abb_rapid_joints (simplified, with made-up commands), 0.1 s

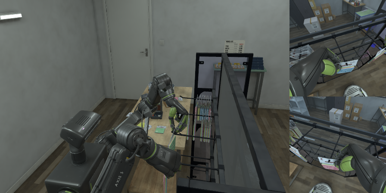R joints 128 36 -67 78 104 -100 67, 438 -123 571, -10 48 -87, 99 -3 -13, 0, tips 15 41 124, 23 51 126, 6 54 125, -10 43 56, -22 42 51. L joints 126 33 -65 75 103 -101 64, 443 108 568, -14 -46 -88, -99 3 14, 0, tips 15 -40 124, 24 -50 126, 7 -53 125, -10 -43 56, -22 -41 51. Torso joints 450. Base. Camera 514 -708 1091, -22 89 -40, 97 22 -4
T_ROB_R: MoveAbsJ [128.0,36.0,-67.3,78.2,104.0,-100.3,66.9], v10, fine, tool0;
T_ROB_R: g_MoveTo 0.0;
T_ROB_R: Set_thumb [14.7,40.6,123.9];
T_ROB_R: Set_index [23.4,51.3,125.6];
T_ROB_R: Set_middle [6.3,53.7,125.4];
T_ROB_R: Set_ring [-10.3,42.6,56.2];
T_ROB_R: Set_little [-21.8,41.6,50.7];
T_ROB_L: MoveAbsJ [125.9,32.9,-65.0,75.5,103.4,-101.1,64.1], v10, fine, tool0;
T_ROB_L: g_MoveTo 0.0;
T_ROB_L: Set_thumb [15.3,-39.7,123.8];
T_ROB_L: Set_index [24.2,-50.2,125.6];
T_ROB_L: Set_middle [6.7,-52.8,125.1];
T_ROB_L: Set_ring [-10.2,-43.1,56.1];
T_ROB_L: Set_little [-21.9,-41.4,51.1];
Set_torso [450.1];
Set_base [0.0,0.0,0.0];

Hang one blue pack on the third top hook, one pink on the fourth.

T_ROB_R: MoveAbsJ [127.5,36.2,-67.3,78.5,103.8,-99.9,66.8], v60, fine, tool0;
T_ROB_R: Set_thumb [16.2,50.2,120.8];
T_ROB_R: Set_index [22.1,45.9,123.6];
T_ROB_R: Set_middle [6.1,48.8,122.8];
T_ROB_R: Set_ring [-10.6,42.1,55.9];
T_ROB_R: Set_little [-21.2,41.0,51.5];
T_ROB_L: MoveAbsJ [125.5,32.9,-65.1,75.4,103.1,-100.7,63.8], v60, fine, tool0;
T_ROB_L: Set_thumb [17.0,-49.8,120.7];
T_ROB_L: Set_index [22.1,-45.4,123.5];
T_ROB_L: Set_middle [5.7,-47.4,122.3];
T_ROB_L: Set_ring [-10.6,-42.6,55.7];
T_ROB_L: Set_little [-21.3,-41.0,51.4];
Set_base [0.0,-0.1,0.0];
